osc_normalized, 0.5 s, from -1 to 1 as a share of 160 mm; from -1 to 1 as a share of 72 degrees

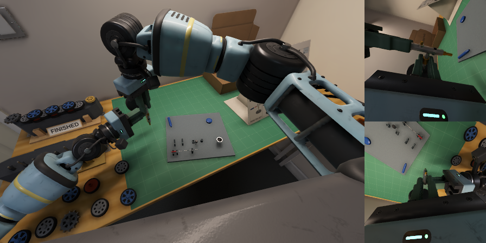R 518 40 1024, -1 -1 -100, -71 71 0, 13. L 547 51 978, 56 -83 0, 1 0 -100, 13. Base. Head -11 50. Camera 172 -15 1344, 62 -13 -77, -20 -98 0

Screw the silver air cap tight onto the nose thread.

[0.002, 0.000, -0.001, 0.000, 0.004, -0.814, 0.81, 0.000, 0.000, 0.000, 0.000, 0.000, 0.000, 0.99, 0.000, 0.000, 0.000, 0.000, 0.000]
